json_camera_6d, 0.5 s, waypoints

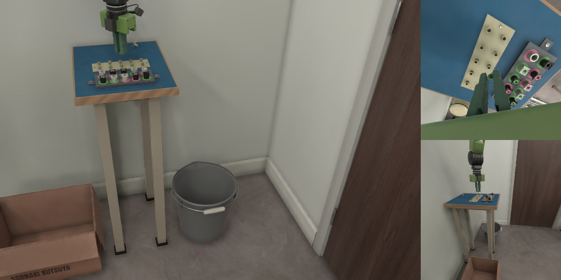R -297 -288 1328, -4 81 59, 84 34 -42, 12. Camera 1401, 4 -81 -58
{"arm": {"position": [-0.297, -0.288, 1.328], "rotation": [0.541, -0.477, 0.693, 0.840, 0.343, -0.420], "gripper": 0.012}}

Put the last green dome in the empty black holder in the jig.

{"arm": {"position": [-0.218, -0.238, 1.274], "rotation": [0.774, -0.346, 0.530, 0.632, 0.471, -0.615], "gripper": 0.010}}
